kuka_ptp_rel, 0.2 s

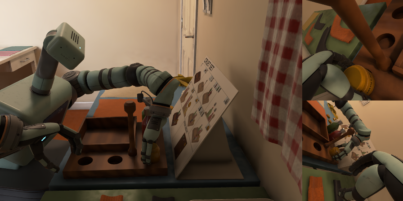R joints 137 142 -80 126 160 -75 -21, 417 -356 172, 38 14 -91, 52 79 34, 40, tips 13 13 104, 18 66 105, 4 65 105. L joints 127 25 -74 64 145 -90 -4, 559 -128 51, -6 17 -98, 15 97 16, 65, tips 13 0 105, 18 -77 106, 4 -77 105. Torso joints 44. Base. Camera 671 -783 482, -15 92 -37, 99 15 -2

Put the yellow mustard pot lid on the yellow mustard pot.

R: GRIP(39.8)
L: GRIP(73.0)
L: SET_thumb({thumb_x 0.0, thumb_y -1.0, thumb_z 0.0})
